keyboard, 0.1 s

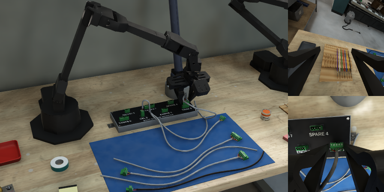R 157 734 1175, -3 99 10, 93 -1 36, 30. L 697 592 1227, 10 55 -83, -90 -31 -31, 66. Camera 785, 1 52 85, 100 -1 0

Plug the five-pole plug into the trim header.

R> z9
